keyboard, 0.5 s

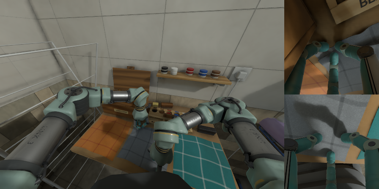R 79 517 195, 0 100 0, 72 0 -69, 40, tips 0 -28 146, 24 14 146, -24 12 146. L -12 516 411, 0 100 -1, 98 0 -21, 15, tips 0 16 147, 12 -8 146, -16 -3 146. Base. Head -3 33. Camera 532, 0 55 84, 100 0 0

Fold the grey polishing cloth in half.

R> r2 z2 middle 0 3 0 L> w2 x2
